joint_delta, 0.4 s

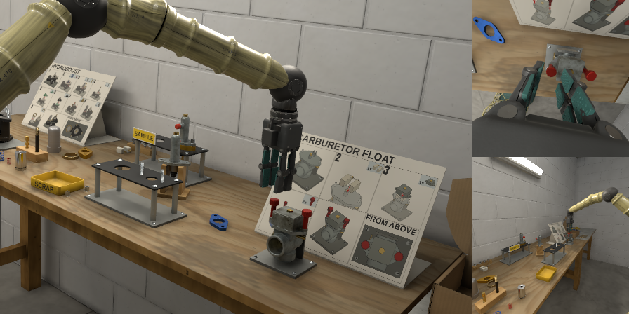R joints 135 -16 -19 70 26 -70 160, 909 -165 195, 0 0 -100, 15 -99 0, 35. Torso joints 563. Base. Camera 112 -1135 595, 55 79 -27, 83 -55 9

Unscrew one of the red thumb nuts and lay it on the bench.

R500499501506501509497500 B500500500
